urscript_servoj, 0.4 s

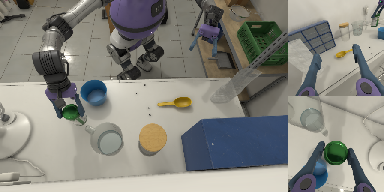R joints -14 77 44 75 -118 91 15, 371 -787 170, 31 -27 -91, -67 -74 -1, 63. L joints 62 0 -57 77 -115 34 -12, 584 -203 214, 37 -91 -21, -93 -38 0, 90. Torso joints 159. Camera 696 -781 742, -26 37 -89, 75 66 5
servoj([-0.2487, 1.3461, 0.7752, 1.3155, -2.0523, 1.5839, 0.2617]) # right
rq_move(94) # right
servoj([1.0856, -0.0019, -0.9886, 1.3392, -2.0124, 0.5951, -0.2017]) # left
rq_move(26) # left
set_torso([0.159])

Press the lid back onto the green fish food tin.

servoj([-0.2354, 1.4192, 0.6174, 1.0403, -1.9861, 1.3851, 0.2002]) # right
rq_move(119) # right
servoj([1.0850, -0.0013, -0.9887, 1.3403, -2.0134, 0.5951, -0.2008]) # left
